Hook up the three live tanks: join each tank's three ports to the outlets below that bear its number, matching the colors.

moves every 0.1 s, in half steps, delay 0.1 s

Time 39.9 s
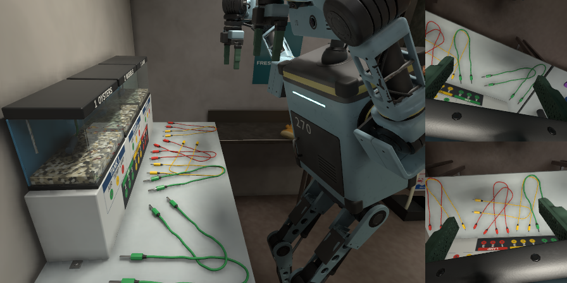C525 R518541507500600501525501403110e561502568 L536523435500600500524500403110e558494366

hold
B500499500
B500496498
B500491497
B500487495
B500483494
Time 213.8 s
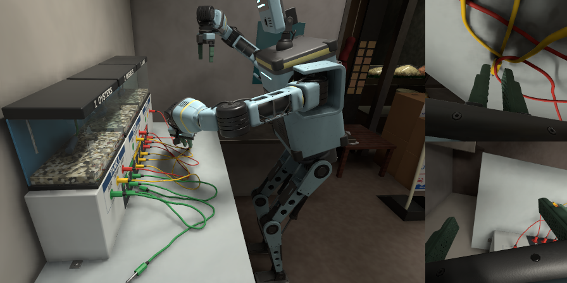C525 R491547591500600500548500412110e528521653 L474633515519587546407500537017e515571434

L501512505500500500500e500506504
L499502502
hold
hold
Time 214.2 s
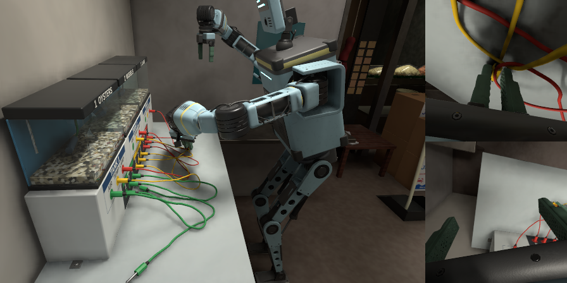C525 R491547591500600500548500412110e528521653 L474635517519587546407500537014e514571435

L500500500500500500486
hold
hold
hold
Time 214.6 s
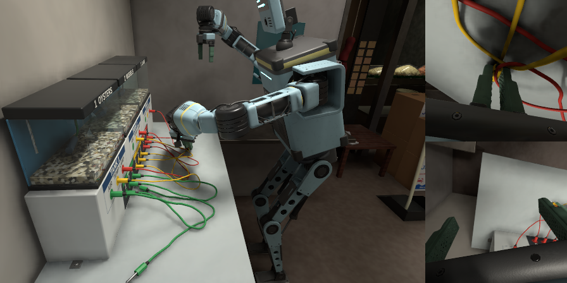C525 R491547591500600500548500412110e528521653 L474635517519587546407500537011e514571435

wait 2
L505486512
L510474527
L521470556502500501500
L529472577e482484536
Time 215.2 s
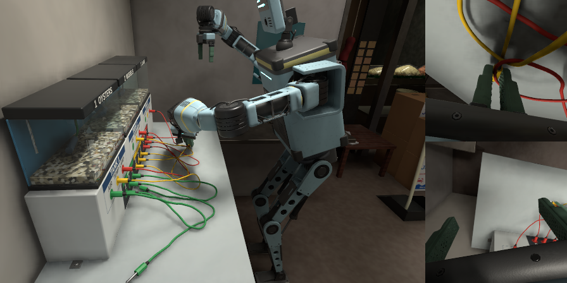C525 R491547591500600500548500412110e528521653 L476631523518587547407500537012e513570437

L531460582e478476543
L527442573e480468539
L516420544500498500500e486458520
L509400521501494498500e494450503
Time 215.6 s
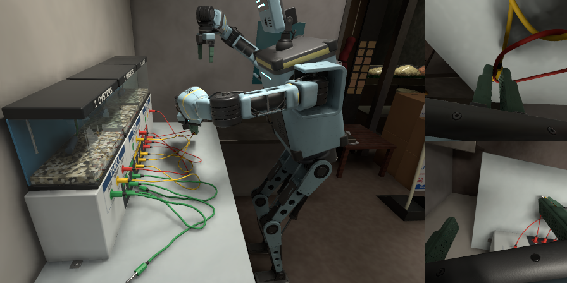C525 R491547591500600500548500412110e528521653 L480621536516587547406499535011e510565443

L502410513502484497500e498454496
L495428513502474497500
L491446516504470498500
L487458515504468498500
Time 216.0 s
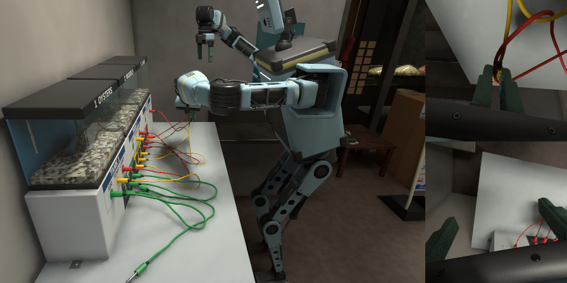C525 R491547591500600500548500412110e528521653 L475604537506587548401499514011e509553443

L481468512504466498500
L478474510503464499500
L475482507502464501500e502474501
L474490506502462501500e502478501
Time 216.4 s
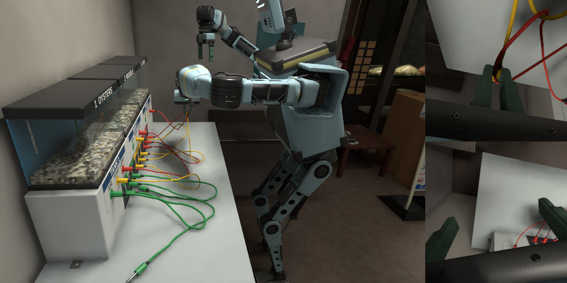C525 R491547591500600500548500412110e528521653 L470600539494587549401500487011e509548444

L470496504502462501500e499478509
L468500500500462500500e498480511
L465498501500460500500
L469500501500462500500
